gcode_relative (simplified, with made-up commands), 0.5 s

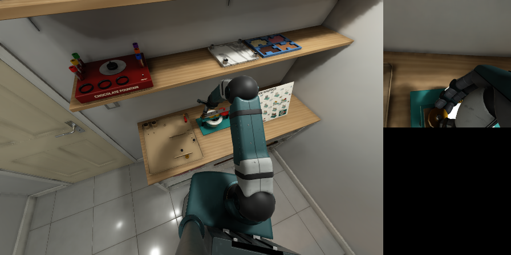R 629 190 177, -26 25 -93, 94 -16 -31, 8, tips 4 35 121, 25 57 124, 9 59 124. Base. Head 10 58. Camera 8 185 963, 52 9 -85, 17 -99 0

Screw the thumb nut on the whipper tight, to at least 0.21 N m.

G91 G1 X0.0 Y0.0 Z0.0 A0.0 B0.0 C0.0 S36.3
M100 (thumb) -4.8 -46.1 17.6
M100 (index) 3.7 32.3 7.9
M100 (middle) 2.9 31.3 9.3
M100 (base) 0.0 0.0 -0.1
